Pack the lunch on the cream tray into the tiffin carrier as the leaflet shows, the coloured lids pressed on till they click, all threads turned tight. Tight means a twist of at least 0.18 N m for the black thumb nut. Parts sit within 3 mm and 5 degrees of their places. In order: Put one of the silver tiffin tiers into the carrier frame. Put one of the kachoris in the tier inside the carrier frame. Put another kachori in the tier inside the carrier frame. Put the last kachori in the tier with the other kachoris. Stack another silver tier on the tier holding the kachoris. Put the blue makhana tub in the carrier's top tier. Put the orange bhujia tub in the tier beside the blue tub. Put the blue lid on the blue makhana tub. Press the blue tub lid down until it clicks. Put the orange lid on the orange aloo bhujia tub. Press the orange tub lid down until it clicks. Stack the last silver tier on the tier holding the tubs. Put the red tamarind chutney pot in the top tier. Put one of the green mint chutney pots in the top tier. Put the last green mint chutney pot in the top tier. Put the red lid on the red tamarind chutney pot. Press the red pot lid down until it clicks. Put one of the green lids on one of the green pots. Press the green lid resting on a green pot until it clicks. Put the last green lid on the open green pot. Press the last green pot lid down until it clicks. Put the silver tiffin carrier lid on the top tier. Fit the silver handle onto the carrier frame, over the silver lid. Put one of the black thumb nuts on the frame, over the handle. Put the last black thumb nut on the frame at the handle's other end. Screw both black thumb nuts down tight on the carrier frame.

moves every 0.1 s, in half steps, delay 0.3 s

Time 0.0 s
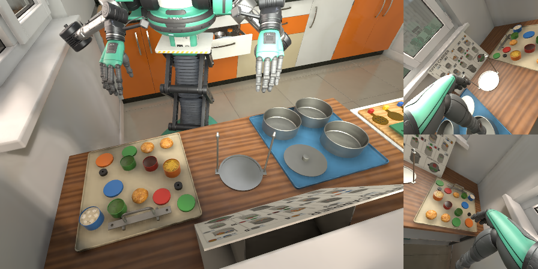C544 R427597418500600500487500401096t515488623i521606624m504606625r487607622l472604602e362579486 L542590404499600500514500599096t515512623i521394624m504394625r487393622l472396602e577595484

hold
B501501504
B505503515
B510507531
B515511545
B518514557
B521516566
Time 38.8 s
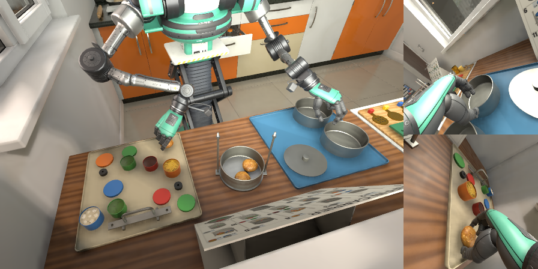C544 R459650393463592513464498407030t515515624i516577625m506544572r490540565l479539558e405584427 L610633399524595479426532559030t515476624i524431625m506430625r490460566l479461559e588611508

R500494500
R500480500
R502462499
R509440495e501480486
R520424489e511476478
R532416482e525458464
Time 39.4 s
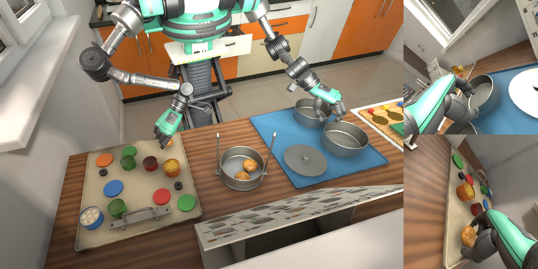C544 R459646392463592513464498407030t515515624i516577625m506544572r490540565l479539558e404583427 L610633399524595479426532559030t515476624i524431625m506430625r490460566l479461559e588611508

R542414479e536428450
R549414475500500503500e547408444
R554416471500502503500e555410450
R562418468e562420459
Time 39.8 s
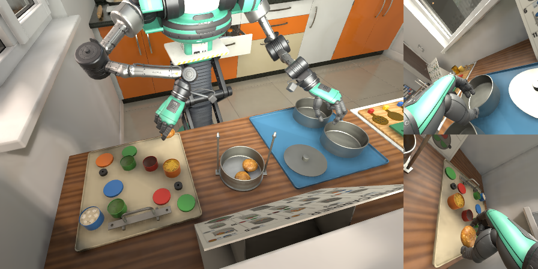C544 R465629389464592512464498407030t515515624i516577625m506544572r490540565l479539558e408573419 L610633399524595479426532559030t515476624i524431625m506430625r490460566l479461559e588611508

R566422467e567430468
R571426463e571440476
R575432462e573444482
R579440461502502499500e582440487
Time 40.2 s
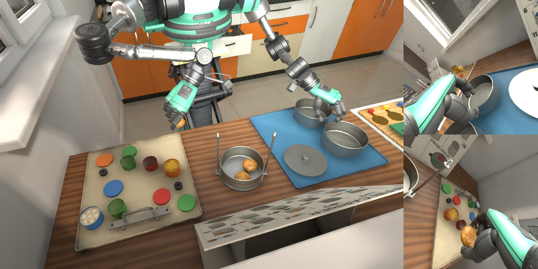C544 R478612383463592513463498407030t515515624i516577625m506544572r490540565l479539558e421556411 L610633399524595479426532559030t515476624i524431625m506430625r490460566l479461559e588611508

R584448460e591432495
R588460456e599434504
R590476455e606460509
R587508458499502498500
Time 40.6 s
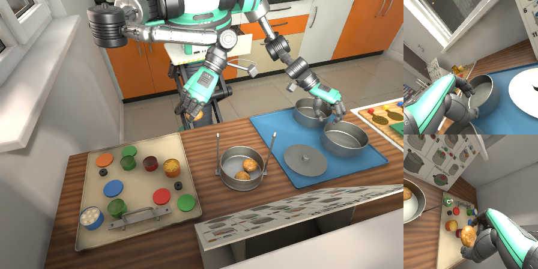C544 R494599375463592514462499408030t515515624i516577625m506544572r490540565l479539558e439543408 L610633399524595479426532559030t515476624i524431625m506430625r490460566l479461559e588611508

R581540460
R562572468
R544592477
R524602488
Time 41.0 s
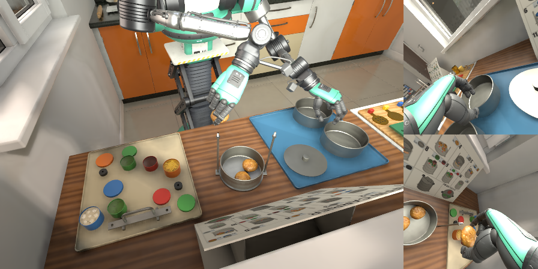C544 R513599366463592515461499408030t515515624i516577625m506544572r490540565l479539558e461541411 L610633399524595479426532559030t515476624i524431625m506430625r490460566l479461559e588611508

R511604494e529554510
R503592497
R500576500499500498500
R498556501t501501500
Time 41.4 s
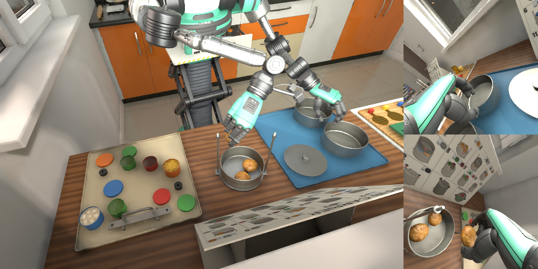C544 R520619362463592515461499408030t515515624i516577625m506544572r490540565l479539558e472553414 L610633399524595479426532559030t515476624i524431625m506430625r490460566l479461559e588611508

R498538501
R500520500
hold
Rt500502500
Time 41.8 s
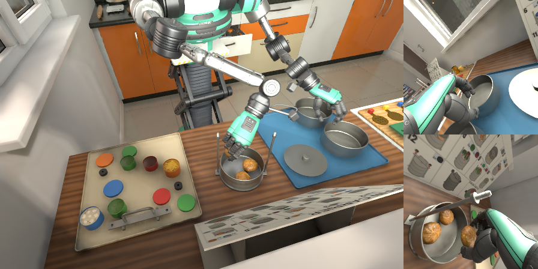C544 R520632362464592514461499408030t516515624i516577625m506544572r490540565l479539558e474560415 L610633399524595479426532559030t515476624i524431625m506430625r490460566l479461559e588611508

hold
hold
R498510501t499501500 L498512501
R498524504 L497526500500500497500
R500542503 L497536500
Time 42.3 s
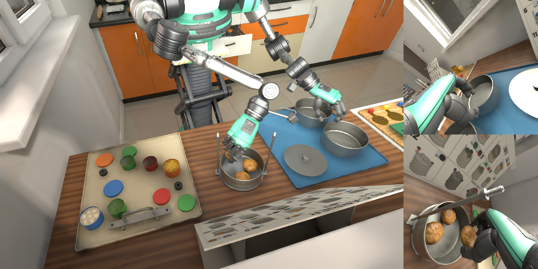C544 R520633362464592514461499408030t516515624i516577625m506544572r490540565l479539558e474561415 L610633399524595479426532559030t515476624i524431625m506430625r490460566l479461559e588611508

R501550502 L499536498
R500548500 L500534500
R500540500e509536514 L500526500
R498530501e504532512 L500516500
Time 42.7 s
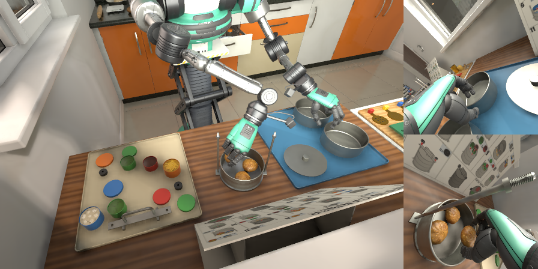C544 R519641363464592514461499408030t515515624i516577625m506544572r490540565l479539558e476565417 L609640399526594479426533559030t515476624i524431625m506430625r490460566l479461559e586612509

R498522501e503522510
R500512500
hold
hold
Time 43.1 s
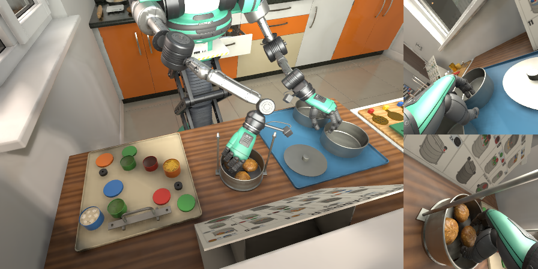C544 R519648362464592514461499408030t515515624i516577625m506544572r490540565l479539558e478572420 L609643399526594479426533559030t515476624i524431625m506430625r490460566l479461559e585613509

hold
R500498500
R503498500
hold
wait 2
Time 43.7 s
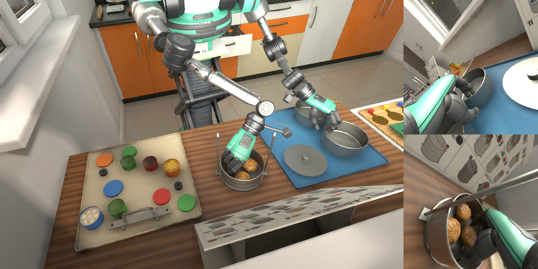C544 R519648363464592514461499408030t515515624i516577625m506544572r490540565l479539558e479572420 L609643399525594479426533559030t515476624i524431625m506430625r490460566l479461559e585613509

hold
Rt500501500i500499500
Rt500499500i500501500
Rt500498500i500502500
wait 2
R498488501e489502493
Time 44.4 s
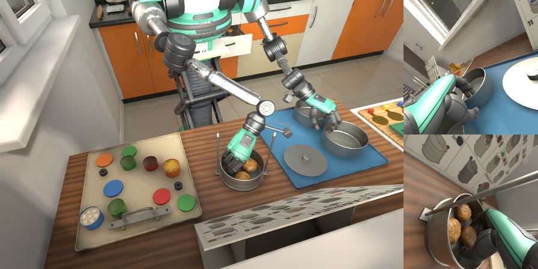C544 R520648363464592514461499408031t515514624i515578625m506544572r490540565l479539558e479572421 L609643399525594479426533559030t515476624i524431625m506430625r490460566l479461559e585613509

R498468501e479494486
R500448500e476478481
R500432500i500501500m500500501r500500501l500500501e478466479
R500436500
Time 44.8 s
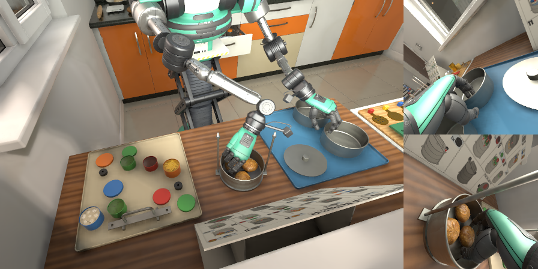C544 R520646363464592514461499408033t515513624i515579625m506544572r490540565l479539558e477572419 L609644399525594479426533559030t515476624i524431625m506430625r490460566l479461559e585613509

R500450500
R498472501500500500500m500500501
R500486500
hold
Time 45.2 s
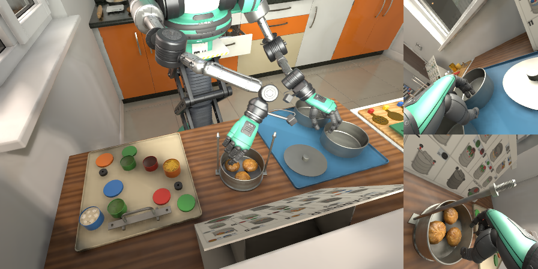C544 R520633363464592514461498408033t515513624i515579625m506544573r490540565l478539559e473566415 L609643399526594479426533559030t515476624i524431625m506430625r490460566l479461559e585613509

R500500500
hold
R498488501t500495500i499506500 Lt500495500i500505500m500505500
R498468501t500492500i499509500
R497440500499500498500i500508500 Lt500495500
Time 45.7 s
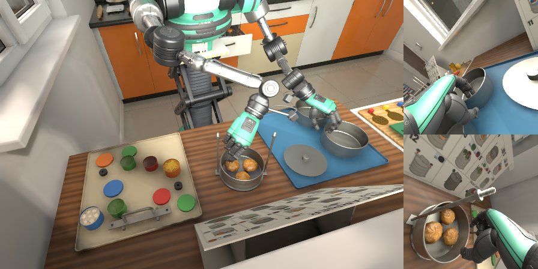C544 R520631363464592514461498408033t515513624i515579625m506543574r490540566l478539559e472565415 L609643399525594479426533559030t515476624i524431625m506430625r490460566l479461559e585613509

R493414498497500497500 Lt500496500i500505500m500505500
R482400494498500494500e458446480 Lt500496500i500505500m500505500
R463398486496500493500e438442478 Lt500496500i500505500m500505500
R437410477496502488500 Lt500496500i500505500m500505500
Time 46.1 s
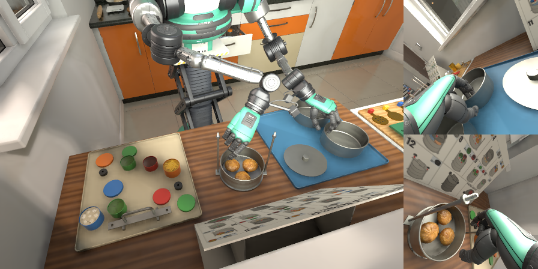C544 R519623363465593513461498408044t515506624i515588625m506543574r490540566l478539559e468560413 L609643399525594479426533559021t515471624i524435625m506435625r490460566l479461559e585613509

R415432469494502487500 Lt500496500i500505500m500505500
R402456462493500485500 Lt500496500i500505500m500505500
R395478459495500484500e388486499 L498498501t500496500i500505500m500505500
R392496456496500485500 Lt500496500i500506500m500505500
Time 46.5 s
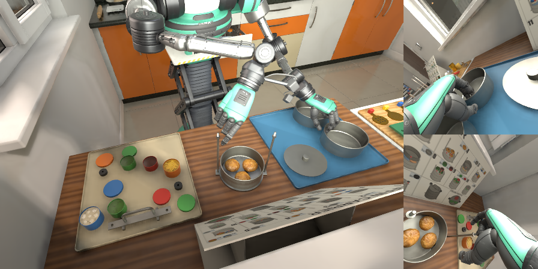C544 R510603359472595510460498408046t515505624i515588625m506543574r490540566l478539559e451550408 L610644399525594479426533559010t515466624i524441625m506441625r490460566l479461559e585613509

R392508456494500487500 Lt500496500m500505500
R393518458494502487500 Lt501491497i499505498m500504498r500500499
R395524459494502487500 Lt503473488i496513494m499511493r500500497l500500498
R395530459493500488500e419512530 Lt506459475i494520489m498518487
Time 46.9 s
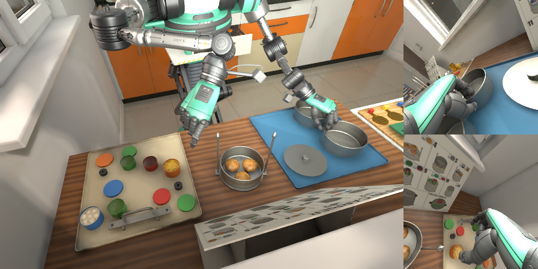C544 R488599350483598506460498408046t515505624i515588625m506543574r490540566l478539559e428549409 L609643399525594479426533559002t515463625i524446626m506446626r490460566l479461559e585613510

R397536460493500488500e424510534 Lt507457472i494522488m497521486r500500497l501500497
R397538460494500487500e434512533 L500488500t507457472i494523487m497522485r500500497
R399542461494500487500e441518535 L500468500t507458473m497523485l501499498
R400542460493502488500e451514532 L488440504500502500500r500500497l500500498
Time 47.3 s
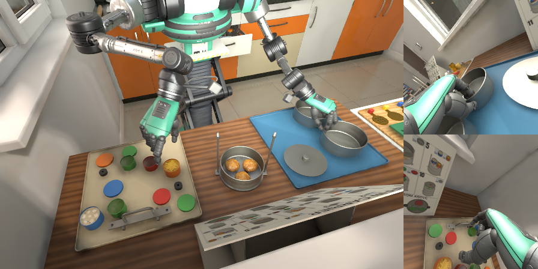C544 R466605341492600501460498408046t515505624i515588625m506543574r490540566l478539559e410552415 L609643399525594479426533559000t515460624i524448625m507447625r491460564l478461558e585613510

R403548463493502488500 L469422515500504500500r500500497l500500498e517488505
R403554463494500487500 L446420526500508500500
R403554463494500487500 L426424532499510498500m497523485r499499497l500499498
R407558465493500488500 L410440535500510500500
